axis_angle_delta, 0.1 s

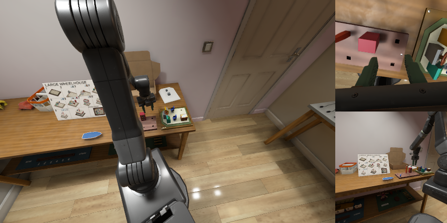R 415 -183 133, 0 0 -100, -10 -99 0, 47. Base. Camera -101 -40 716, 56 -33 -76, -50 -87 0

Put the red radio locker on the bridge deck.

position: 1.9 3.4 -0.8; rotation: 0.04 -0.02 -1.00 11.5
base: 0.0 0.0 0.0
